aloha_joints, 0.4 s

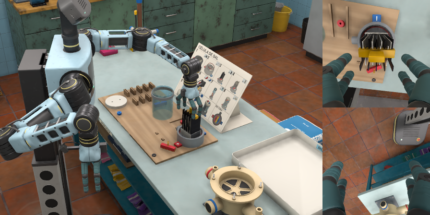R joints 109 147 -80 137 -87 115 79, 132 -490 318, 0 0 -100, 0 100 0, 112, tips 19 -66 131, 19 66 131, -19 66 131, -19 -66 131. L joints 86 17 -96 71 -91 82 -4, 541 62 190, 0 0 -100, 53 -85 0, 87, tips 18 52 131, 19 -51 131, -19 -51 131, -19 51 131. Torso joints 825. Base. Camera 248 -1570 1248, 8 84 -53, 100 -10 0
[1.506, 0.298, -1.673, 1.235, -1.589, 1.437, -0.067, 0.78, 0.018, 0.052, 0.131, 0.019, -0.051, 0.131, -0.019, -0.051, 0.131, -0.019, 0.051, 0.131, 1.902, 2.563, -1.404, 2.382, -1.510, 2.012, 1.380, 1.00, 0.019, -0.066, 0.131, 0.019, 0.066, 0.131, -0.019, 0.066, 0.131, -0.019, -0.066, 0.131, 0.825, 0.000, 0.000, 0.000]

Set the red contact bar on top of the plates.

[1.574, 0.320, -1.637, 1.348, -1.553, 1.510, 0.063, 0.78, 0.018, 0.052, 0.131, 0.019, -0.051, 0.131, -0.019, -0.051, 0.131, -0.019, 0.051, 0.131, 1.902, 2.564, -1.403, 2.382, -1.510, 2.012, 1.379, 1.00, 0.019, -0.066, 0.131, 0.019, 0.066, 0.131, -0.019, 0.066, 0.131, -0.019, -0.066, 0.131, 0.825, 0.000, 0.000, 0.000]
